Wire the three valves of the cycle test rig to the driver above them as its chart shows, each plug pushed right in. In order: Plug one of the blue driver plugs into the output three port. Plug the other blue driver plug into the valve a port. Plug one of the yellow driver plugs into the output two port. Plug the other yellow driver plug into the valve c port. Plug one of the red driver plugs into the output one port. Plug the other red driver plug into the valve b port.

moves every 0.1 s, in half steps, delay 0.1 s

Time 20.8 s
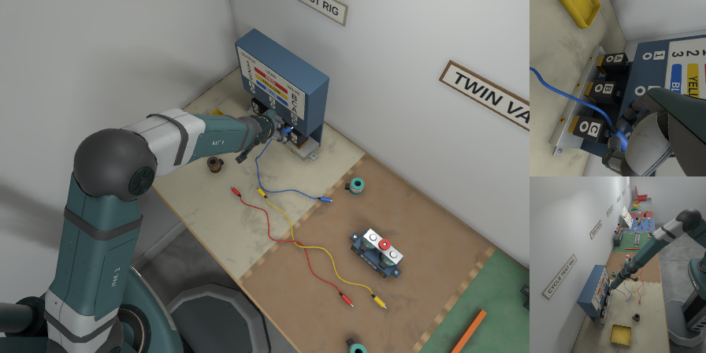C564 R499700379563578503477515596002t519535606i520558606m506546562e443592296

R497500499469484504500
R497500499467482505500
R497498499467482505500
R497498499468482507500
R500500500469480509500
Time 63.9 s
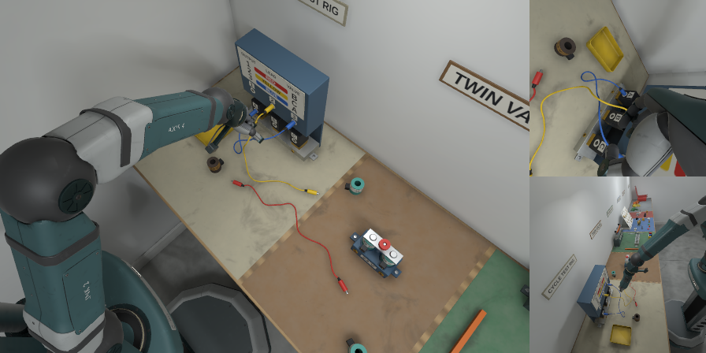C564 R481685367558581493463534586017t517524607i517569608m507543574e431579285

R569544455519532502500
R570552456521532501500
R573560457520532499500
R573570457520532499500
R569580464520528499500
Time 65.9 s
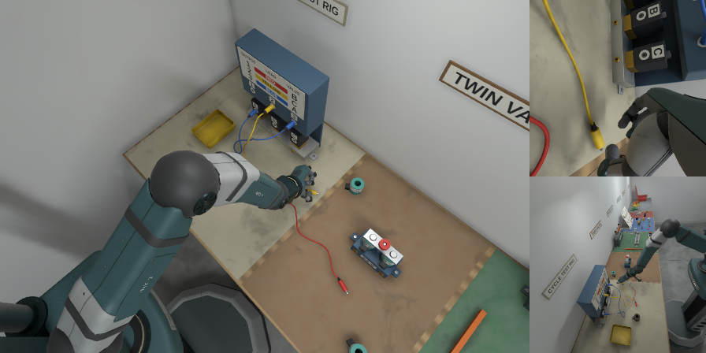C564 R518735349552585492515500599017t517524607i517569608m507543574e463609297

R498540501
R500528500
R500520500
hold
hold
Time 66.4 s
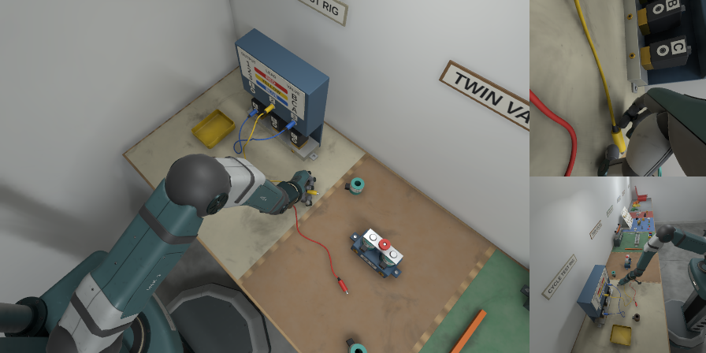C564 R518741349553585492515499599017t517524606i517569607m507543574e464614299

Rt501505500i500496501
R499508498
Ri500496501
Ri501495500
hold
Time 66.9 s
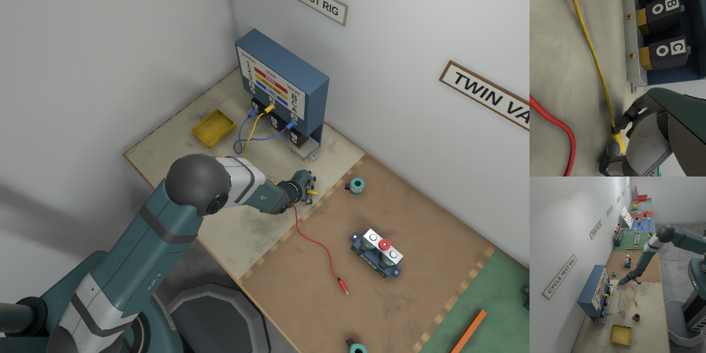C564 R518741350553585493515499599011t517529606i517567608m507543574e464614299

Rt500502500
Rt500497500i501495500
hold
hold
Rt501504499i501496499
Rt502516495i503487494m500500498
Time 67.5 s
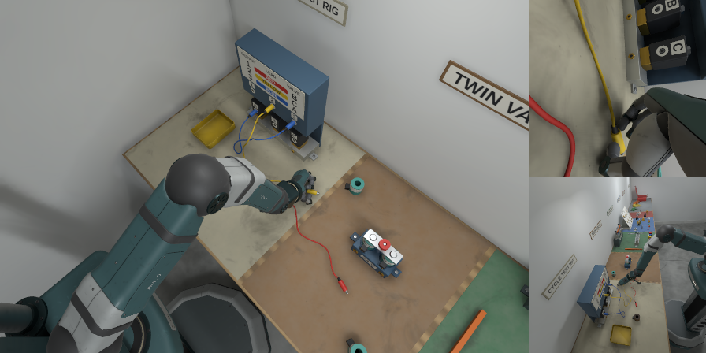C564 R518741350553585493515499599012t517527606i518564607m507543574e464614299

Rt503524489i504480488m500500497
Rt503524488i504480488m500500497
Rm500500497
Rt504522487i504480488m500500497
Ri504480488m500500497
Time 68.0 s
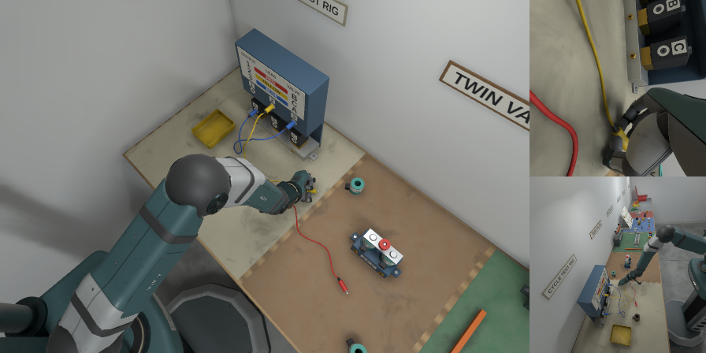C564 R517741349552585492515499599000t517537604i519559605m507543570e464614299

R502504499t503519488m500500497
R502486499
R502466499497498499500i504480487m500500497
R495440503495494498500t502518489m500500497
R486426507490490498500t502514491i504483489m500500497
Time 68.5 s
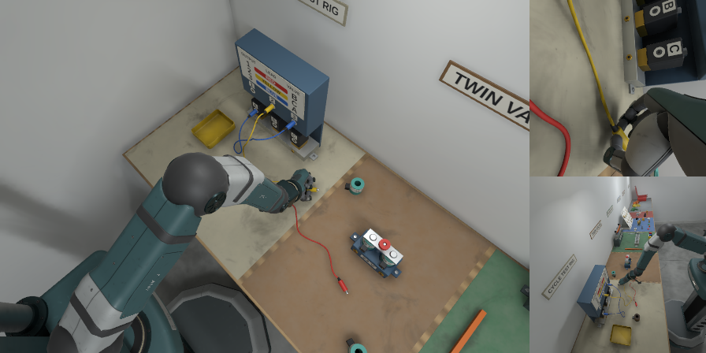C564 R518738349553585492515500599000t518537604i519559606m507543566e463611298

R479436517484482499500t501510494i502486492m500500497
R471452523479476497500t501507496i502490494m500501498
R466468526478472495500t501507497i501491495
R466478526478470495500m500502499
R466484526478470495500
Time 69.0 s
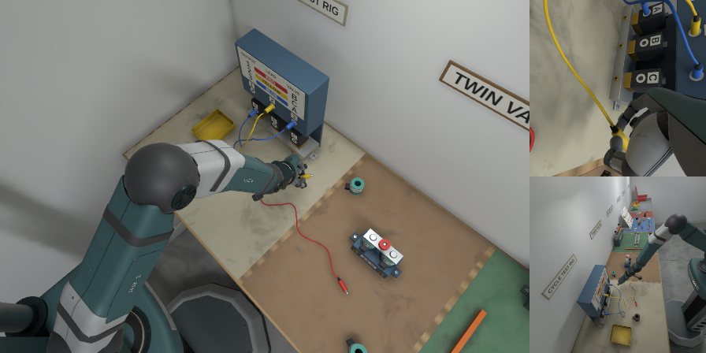C564 R511723354557582490497515599001t517536604i519558606m507544562e455599295

R466488526479470497500
R464492527479470497500
R464492527479470497500
R464496527479470497500
R466498526480468496500
